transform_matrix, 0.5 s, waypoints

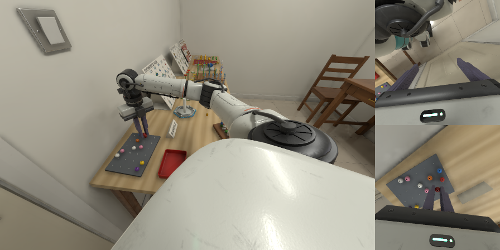R 519 -357 64, 0 0 -100, -30 -95 -1, 16. L 195 285 290, 0 0 -100, 0 100 0, 128. Base. Head -60 39. Camera 113 -74 486, 39 -67 -64, -87 -50 0
right matrix: 0.954 -0.299 0.004 0.519 -0.299 -0.954 0.005 -0.357 0.002 -0.006 -1.000 0.064; gripper: 0.016
left matrix: -1.000 0.000 0.000 0.195 0.000 1.000 0.000 0.285 0.000 0.000 -1.000 0.290; gripper: 0.128
base: 0.000 0.000 0.000
head: -1.045 0.688

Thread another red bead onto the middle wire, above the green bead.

right matrix: 0.919 -0.393 -0.001 0.437 -0.393 -0.919 0.003 -0.416 -0.002 -0.002 -1.000 0.106; gripper: 0.014
